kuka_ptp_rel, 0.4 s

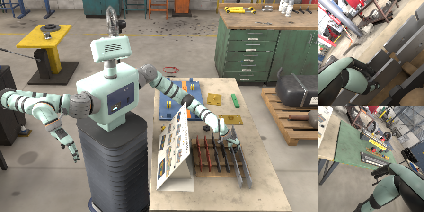R joints 93 147 -72 135 134 -75 33, 258 -430 354, 0 0 -100, 100 0 0, 81, tips 13 -10 103, 18 89 104, 3 90 105. L joints 44 37 -28 72 45 -95 94, 606 343 38, 0 0 -100, -75 -66 0, 0, tips 14 -33 104, 22 -45 104, 2 -46 104. Torso joints 318. Base. Camera 1072 -806 1151, -55 61 -57, 74 67 0

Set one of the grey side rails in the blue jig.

R: PTP_REL {A1 0.11, A2 0.27, A3 -0.05, A4 0.07, A5 0.14, A6 -0.05, A7 -0.18}
L: PTP_REL {A1 0.10, A2 0.32, A3 0.81, A4 1.40, A5 0.93, A6 -1.95, A7 0.34}
